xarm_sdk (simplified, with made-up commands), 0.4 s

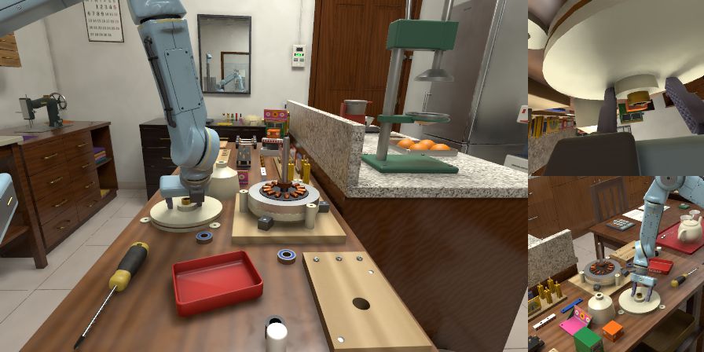R 540 44 35, 17 52 -84, -95 32 1, 57. Base. Camera 323 -576 312, 53 79 -31, 84 -55 2
arm.set_servo_cartesian([539.7, 44.1, 34.7, 179.6, 33.0, -108.9])
arm.set_gripper_position(676)
base.move(0.0, 0.0, 0.0)

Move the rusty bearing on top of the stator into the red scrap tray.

arm.set_servo_cartesian([539.3, 28.2, 57.3, 179.6, 33.0, -108.9])
arm.set_gripper_position(640)
base.move(-0.1, -0.1, 0.0)
